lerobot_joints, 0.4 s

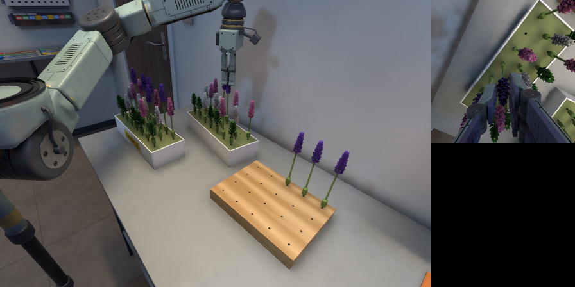R joints -51 113 79 77 70 105 28, 773 86 234, 0 0 -100, -86 -51 0, 14. Torso joints 612. Base. Camera 297 -447 461, 51 64 -56, 79 -61 2
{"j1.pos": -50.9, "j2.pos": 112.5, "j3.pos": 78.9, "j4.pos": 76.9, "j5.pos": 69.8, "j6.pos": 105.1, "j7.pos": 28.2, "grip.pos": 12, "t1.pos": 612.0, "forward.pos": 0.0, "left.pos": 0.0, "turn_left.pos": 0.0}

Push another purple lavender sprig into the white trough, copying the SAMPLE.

{"j1.pos": -51.1, "j2.pos": 112.5, "j3.pos": 78.9, "j4.pos": 77.1, "j5.pos": 69.8, "j6.pos": 104.9, "j7.pos": 28.1, "grip.pos": 24, "t1.pos": 611.9, "forward.pos": 0.0, "left.pos": 0.0, "turn_left.pos": 0.0}
